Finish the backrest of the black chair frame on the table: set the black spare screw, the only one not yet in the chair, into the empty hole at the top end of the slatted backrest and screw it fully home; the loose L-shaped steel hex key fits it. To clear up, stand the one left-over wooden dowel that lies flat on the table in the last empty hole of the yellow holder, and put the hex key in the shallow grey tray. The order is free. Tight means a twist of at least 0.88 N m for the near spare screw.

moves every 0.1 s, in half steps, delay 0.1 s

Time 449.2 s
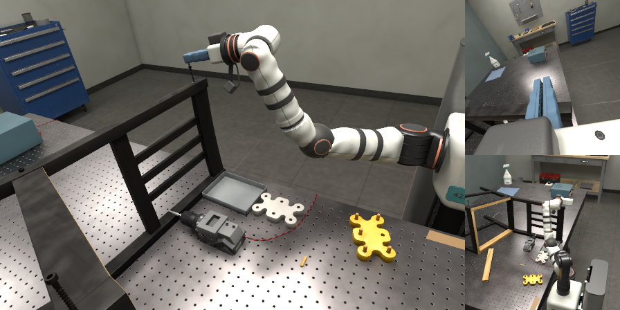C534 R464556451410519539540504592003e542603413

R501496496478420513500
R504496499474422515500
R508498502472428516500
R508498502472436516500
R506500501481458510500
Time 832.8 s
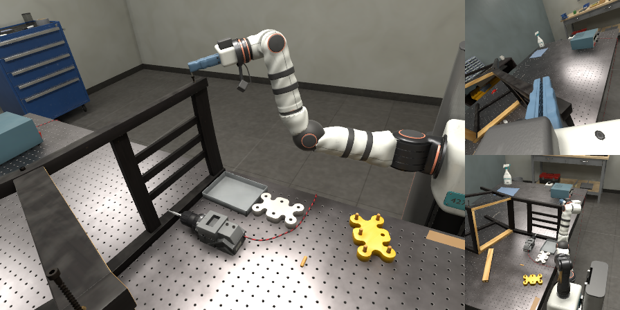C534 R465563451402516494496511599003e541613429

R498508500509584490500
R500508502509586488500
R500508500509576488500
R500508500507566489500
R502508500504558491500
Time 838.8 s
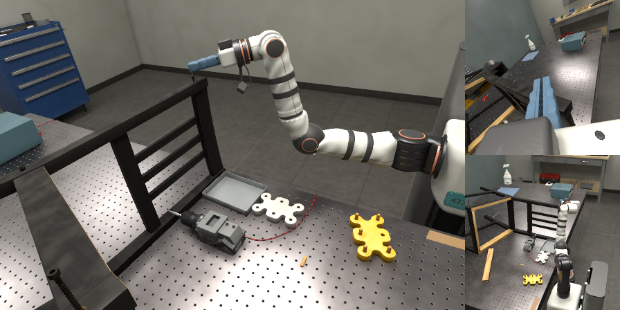C534 R465563451401517501503510599003e541613429

R500508502509586488500
R500508500509578490500
R500508500507568489500
R502508500506558491500
R500506498503536495500
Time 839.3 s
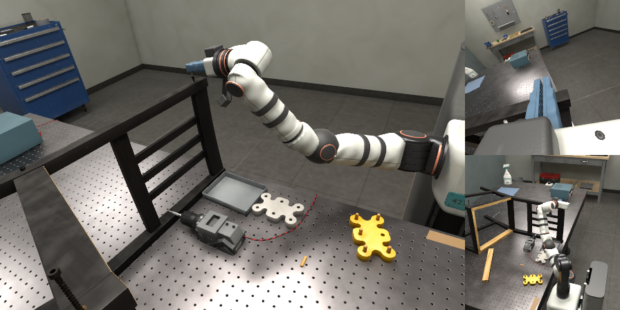C534 R465563451431520570571499570003e545602408

hold
R500506498496488499500
R502506499496472501500
R501506496496466501500
R501506496496470501500
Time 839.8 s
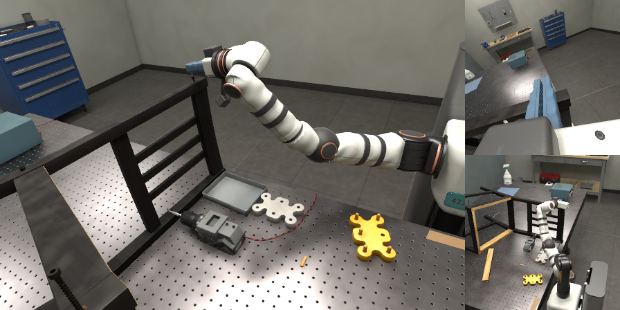C534 R465563451424521561563501578003e544604408

R501504496498474501500
R501504496498478501500
R501504496498486500500
hold
hold
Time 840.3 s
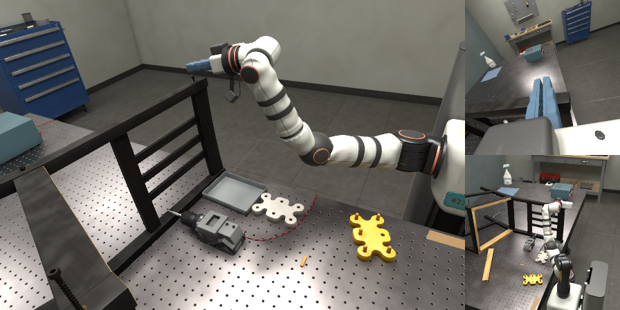C534 R465563451413520545546504589003e542610412

R501496496499498498500
R500490498498490500500
R499490498493456504500
R499494496490422508500
R504494499491410512500
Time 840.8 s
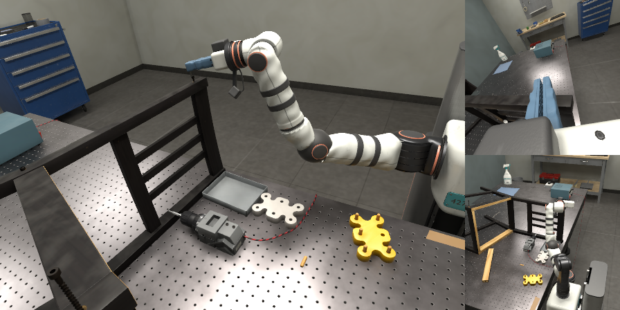C534 R464562450403520515517508598003e542608419

R508494500491414514500
R511496498491424514500
R509496496490444516500
R507496497488462516500
R506498499488470516500
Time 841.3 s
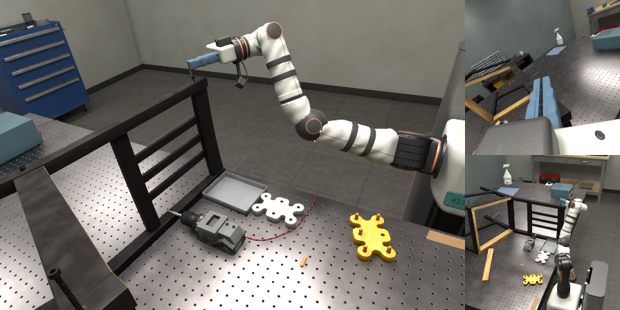C534 R465561450411505454455515588003e544603435

R505498503488472516500
R505500505488472516500
R506500499489474514500
R504504499
R505504495500500502500
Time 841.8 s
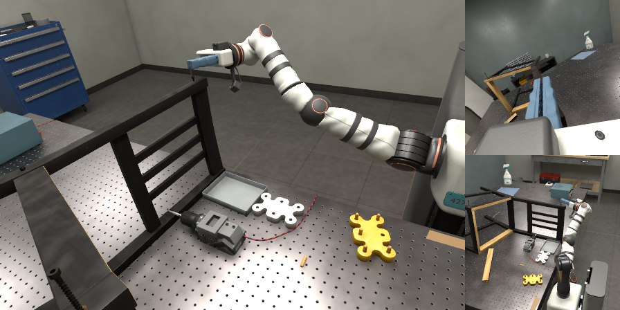C534 R465561452424489436435516574003e549597441

R506502493502504500500
hold
hold
hold
hold
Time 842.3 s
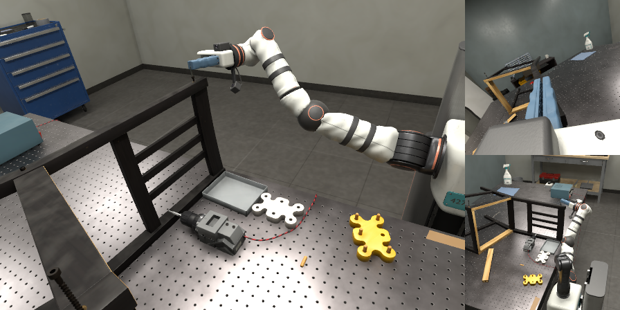C534 R466561451423490437436515575003e547601441

R500504498500502500500
R501506496500504498500
R503504497500506498500
R505504497502504499500
R507504497504504499500
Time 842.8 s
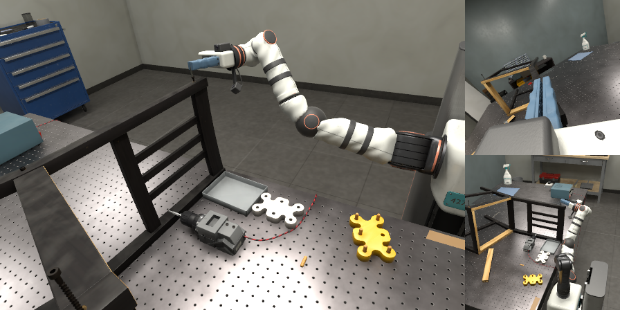C534 R466562451421490440439515578003e545607442

R505504497505504497500
R503506497504504493500
R501506496506504491500
hold
R503500497
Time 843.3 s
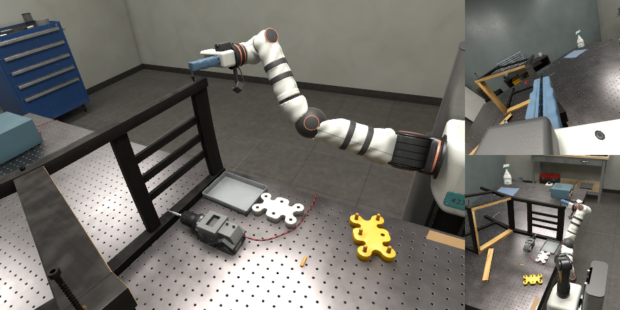C534 R466562451418496442442515580003e545606440

hold
hold
R501502496504502493500
R499504494509504488500
R499506494509506486500
R499506494509508488500
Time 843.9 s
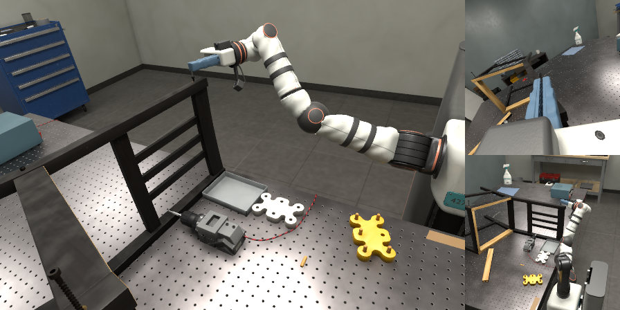C534 R466563451417501444444515582003e546600437

R499506496507516487500
R499506496507528487500
R499508498507540489500
R499506496508548492500
R499506496508550492500
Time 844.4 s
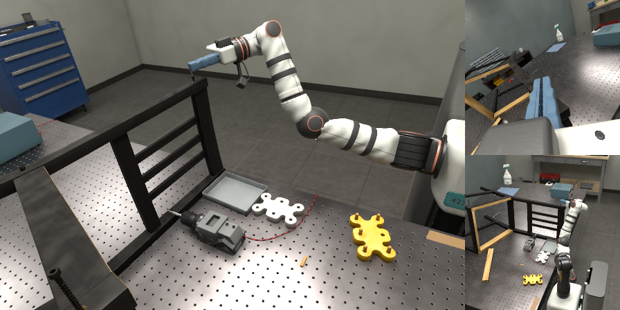C534 R465563451408512463465514593003e544605433

R499506498508560492500
R499508498509576490500
R498508500509586490500
R498508500509586490500
R500508500509578490500
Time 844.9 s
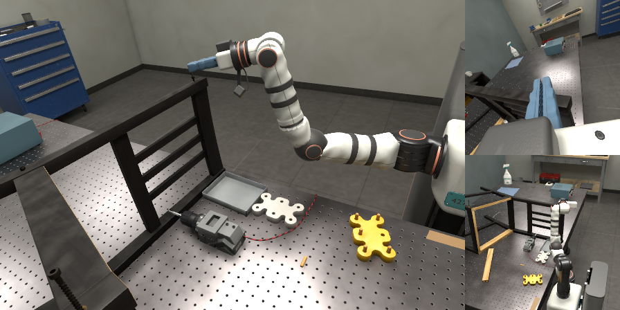C534 R465563451407519533534506594003e542611414

R500508500507566489500
R500508500504558491500
R500506498504536493500
R501506496501512496500
R500506498496490499500
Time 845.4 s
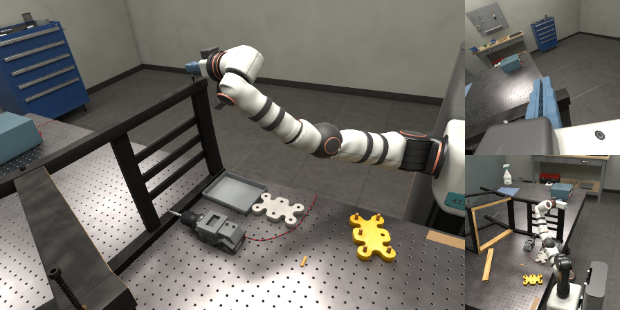C534 R465563451434520572574498568003e546600408

R502506499496472501500
R501506496495466503500
R501506496496470501500
R501504496496474499500
R501504496498478500500
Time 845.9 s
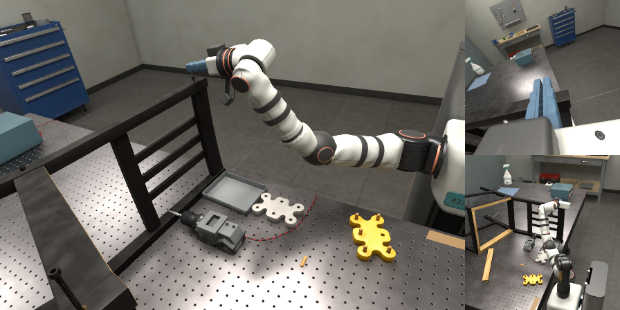C534 R465563451418520554556502583003e543608410

R501504496498486501500
hold
R501504496500500498500
hold
hold
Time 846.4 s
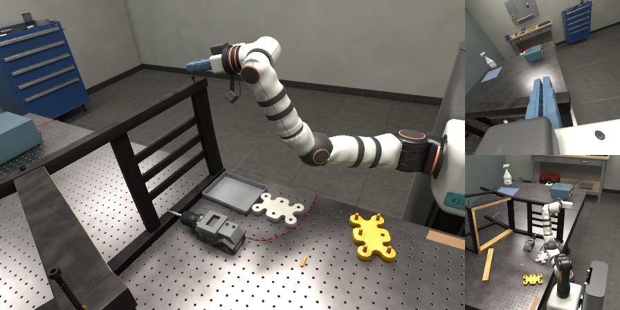C534 R465563451413520545546503589003e542610412

R501498496499498498500
R501490496498492500500
R499490498493460503500
R499494498488424507500
R502496499489412512500
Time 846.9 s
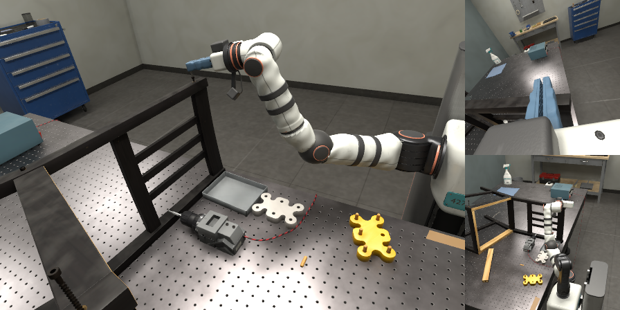C534 R464562451408521532534506594003e542608414

R508494500491414514500
R511494498491422514500
R509494496490442516500
R507496497490460516500
R506500501488470516500
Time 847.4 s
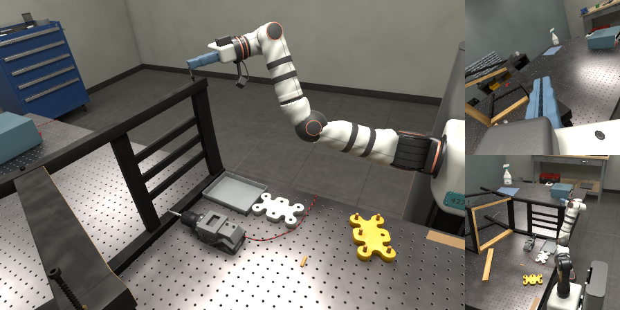C534 R465561450410507458459514590003e545603434

R505500503488472516500
R503500503488470516500
R506498499489472514500
R506502499494488507500
R505504497500500502500
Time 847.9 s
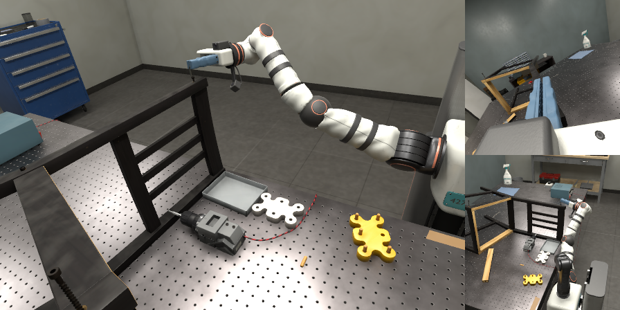C534 R466561451424489435435516574003e549597441

R504504493502504500500
hold
hold
hold
hold
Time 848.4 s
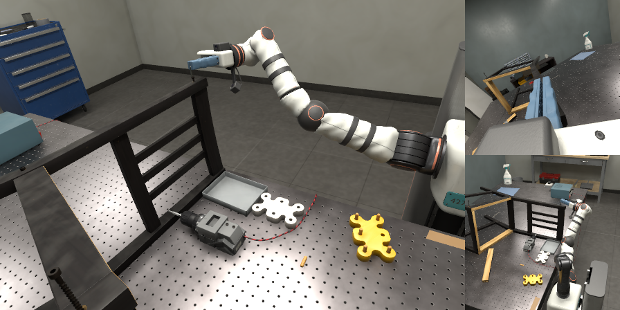C534 R466561451423490437436515575003e547601441

R500504498500502500500
R502506499500504500500
R505504497500504500500
R505504497502504499500
R505504497503504497500
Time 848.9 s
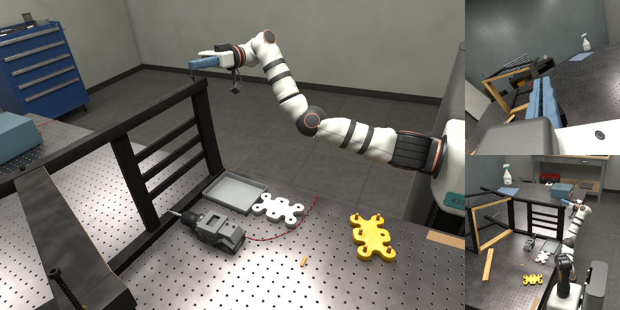C534 R466562451421490439438515577003e545608442

R504504499503504495500
R502506499506504493500
R503506497506504491500
R503502497
R503500497502500499500
